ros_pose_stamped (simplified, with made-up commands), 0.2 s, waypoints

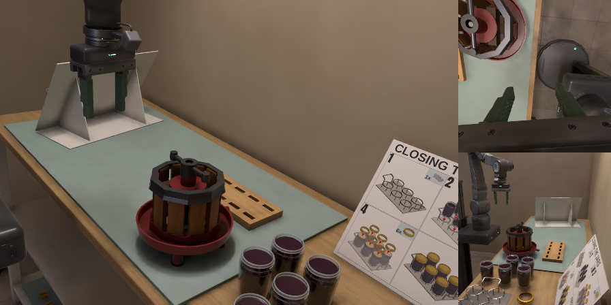R 315 -199 322, 0 0 -100, -98 -17 0, 62. Base. Camera -44 -929 600, 63 66 -40, 75 -66 10
pose: {position: {x: 0.3145, y: -0.1990, z: 0.3220}, orientation: {x: -0.766, y: 0.643, z: 0.000, w: 0.001}}
gripper: {position: 0.0619}
base: {forward: 0.0000, left: 0.0000, turn_left: 0.000}

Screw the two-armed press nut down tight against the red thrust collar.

finished: true
